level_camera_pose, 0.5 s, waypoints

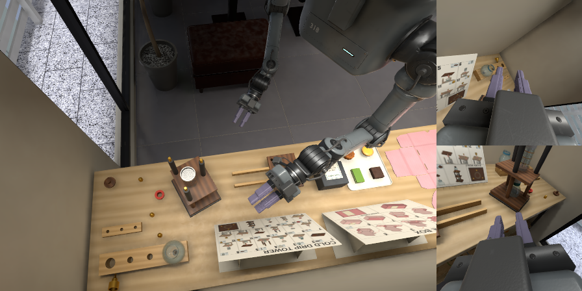R 94 968 572, -49 36 -79, -85 -41 34, 26. L 113 717 153, -79 28 -55, -58 -63 51, 26. Base. Camera 1164, 0 90 43, 100 0 0
R524742393451536421415459534026 L528679288421528445442437551026 B500500500

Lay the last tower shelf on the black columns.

R538752391467513407435425513026
